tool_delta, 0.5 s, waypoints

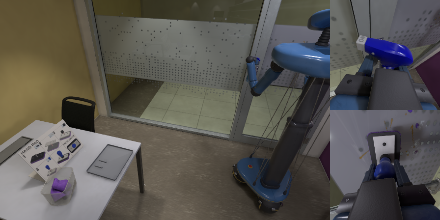R 1415 613 1925, 27 25 93, 8 95 -28, 46. L 966 755 2005, 61 40 68, 75 0 -67, 50. Base. Camera 1281, 0 56 83, 100 0 0

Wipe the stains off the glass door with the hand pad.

R515376502528504505490 L501501499500500500494 B500500500
